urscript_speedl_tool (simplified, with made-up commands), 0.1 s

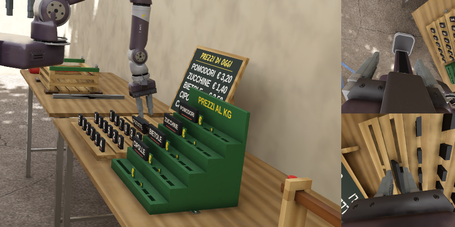R -57 408 1776, 21 97 8, -90 23 -38, 28. L -606 91 1975, 0 100 0, 93 0 -37, 94. Base. Camera 545, 2 22 98, 100 -9 0

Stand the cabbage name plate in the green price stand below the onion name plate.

right: speedl(in_tool([-0.002, 0.020, 0.052, 0.67, -0.02, 0.02]), a=5)
right: rq_move(179)
left: speedl(in_tool([0.000, 0.000, 0.000, 0.00, 0.00, 0.00]), a=5)
left: rq_move(0)
set_base([0.000, 0.000, 0.00])
